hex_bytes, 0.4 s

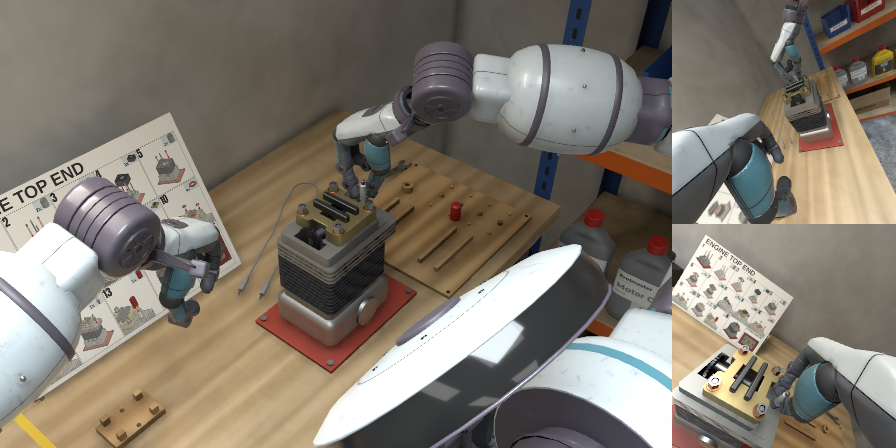R 33 744 969, 0 100 0, -76 0 65, 0, tips 13 49 153, 31 67 155, 9 56 87. L -195 739 718, -1 100 0, -27 0 -96, 12, tips 24 -35 134, 26 -81 136, 9 -54 93. Base. Camera 1786, -1 65 76, 100 1 0

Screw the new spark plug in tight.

800800800800800800FFF8308047EF7C58147FD800800800800800800800800800E63800800800800800800800800800800800800
